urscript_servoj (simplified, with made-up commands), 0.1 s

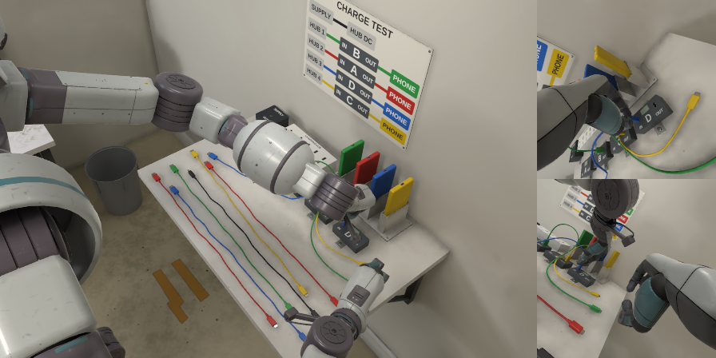R joints 4 67 -22 115 -26 -18 86, 604 -367 900, 55 15 -82, 79 20 57, 10, tips 24 37 133, 26 80 135, 9 55 92. L joints 78 2 -90 74 24 -91 69, 727 -158 866, 1 37 -93, -100 1 -1, 0, tips 24 -52 152, 28 -73 154, 9 -54 93. Torso joints 543. Base. Camera 73 -696 1882, 41 55 -73, 80 -60 0
right: servoj([0.0708, 1.1736, -0.3872, 2.0116, -0.4472, -0.3146, 1.5093])
right: rq_move(234)
right: set_thumb([0.024, 0.037, 0.133])
right: set_index([0.026, 0.080, 0.135])
right: set_middle([0.009, 0.055, 0.092])
left: servoj([1.3556, 0.0305, -1.5788, 1.2936, 0.4221, -1.5821, 1.2047])
left: rq_move(255)
left: set_thumb([0.024, -0.052, 0.152])
left: set_index([0.028, -0.073, 0.154])
left: set_middle([0.009, -0.054, 0.093])
set_torso([0.543])
set_base([0.000, 0.000, 0.0000])

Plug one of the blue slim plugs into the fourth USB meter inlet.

right: servoj([0.0772, 1.1758, -0.3885, 2.0118, -0.4435, -0.3147, 1.5087])
right: rq_move(233)
right: set_index([0.026, 0.081, 0.135])
right: set_middle([0.009, 0.055, 0.093])
left: servoj([1.3557, 0.0287, -1.5848, 1.2852, 0.4293, -1.5778, 1.2017])
left: set_thumb([0.024, -0.051, 0.151])
left: set_index([0.026, -0.069, 0.153])
set_torso([0.542])
set_base([0.000, 0.000, -0.0002])
